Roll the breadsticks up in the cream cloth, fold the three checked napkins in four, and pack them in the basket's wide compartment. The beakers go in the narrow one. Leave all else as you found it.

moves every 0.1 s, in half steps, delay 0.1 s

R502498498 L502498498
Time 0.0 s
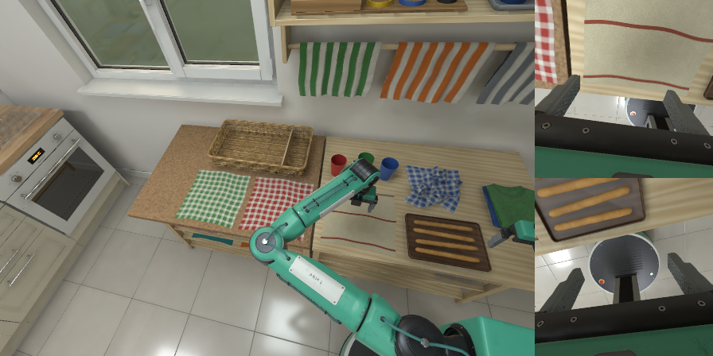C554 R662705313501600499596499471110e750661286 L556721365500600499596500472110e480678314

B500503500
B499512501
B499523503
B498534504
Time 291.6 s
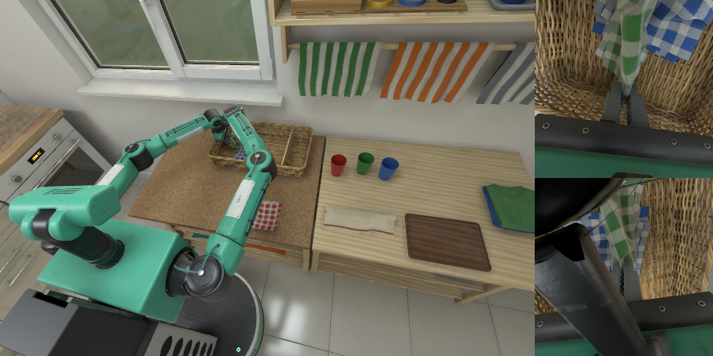C554 R443737485505597522522478595003e475674386 L417746493506598521479522405009e341687423

hold
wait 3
L499498496
hold
R499496496 L497498497
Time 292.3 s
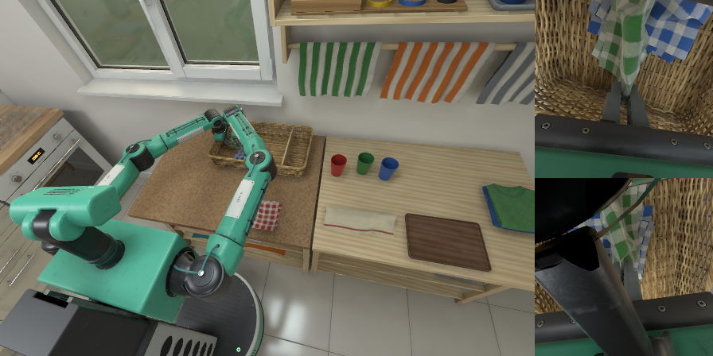C554 R443737485505597522522478595003e475674386 L417746492506598521478522405009e341687423

hold
hold
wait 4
R493516479492500502500 L494514481493500504500
R488532462482500504500 L489530466483500506500
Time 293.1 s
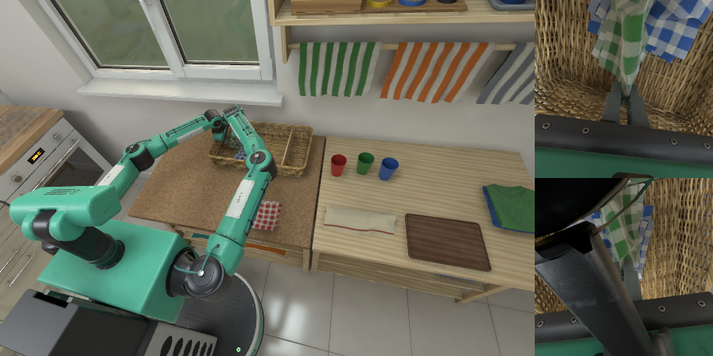C554 R443737484505598521522478595003e475675386 L417746492505598520478521405009e341688423

R486538456478500505500 L491534465480500504500
R487538458479500507500 L489530470480500504500
R487538458477500507500 L491528469480500504500
R488538455477500505500 L492524473482500504500
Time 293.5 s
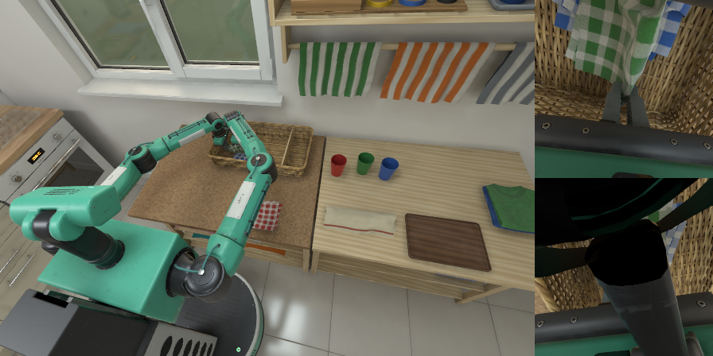C554 R440746475501600505522494597003e474680386 L415754485502600506478506403009e343692422

R487536458478500505500 L493522477485500505500
R488534462480500504500 L492520481489500504500
R491528469484500503500e482518504 L495514485492500502500
R493520475488500503500 L496508489494500501500
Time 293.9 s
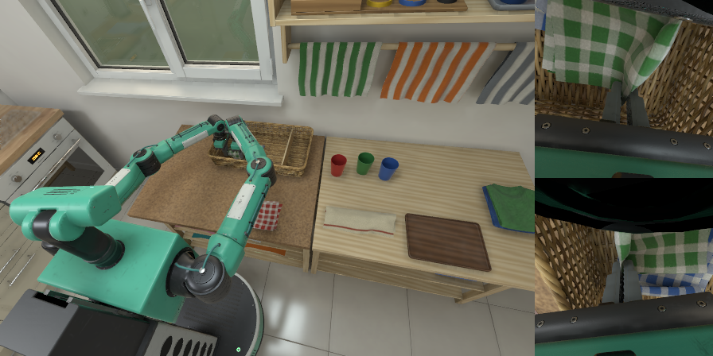C554 R438754467498599489522511597003e473685387 L414759481499600495478495403009e346695420

R494512481492500502500 L496504493496500501500
R497508488 L497502495
R499502494498500500500
R499500496
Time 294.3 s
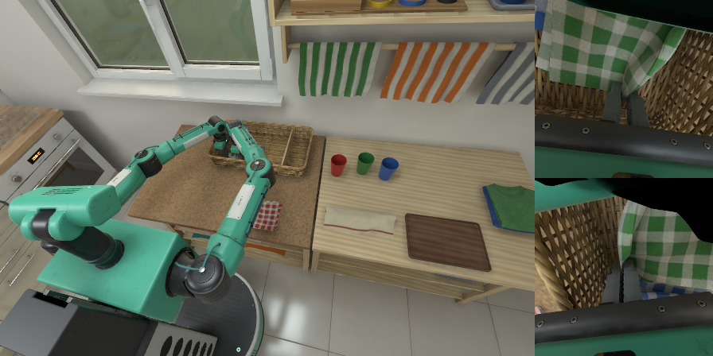C554 R437757464497599485522516596003e472687387 L413760480498600492478492403009e347695420

hold
hold
hold
L496496493494500501510
L496494489488500503521
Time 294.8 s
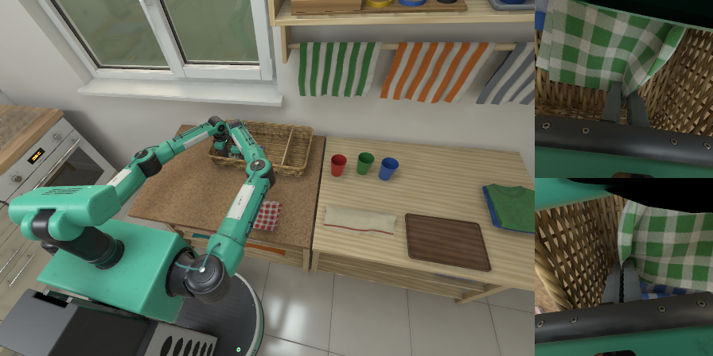C554 R437757464496599484522516596003e472687387 L413760480498600492478492403014e348695420

L499494484488500503500
L498494482488500503512
L494494483488500503500
L495492485490500502500
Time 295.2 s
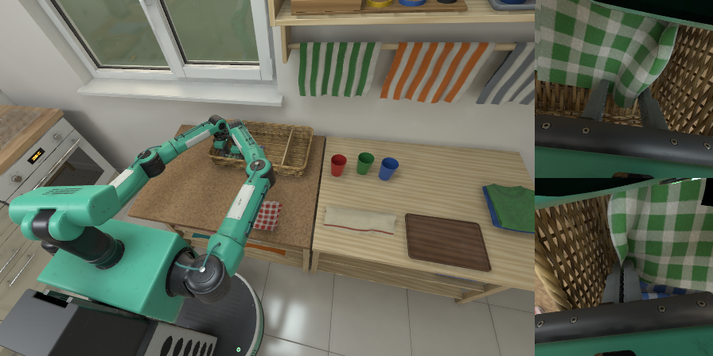C554 R437757464497599484522516596003e472687387 L413760477496598482478482404042e353695418

L496494489
hold
hold
hold
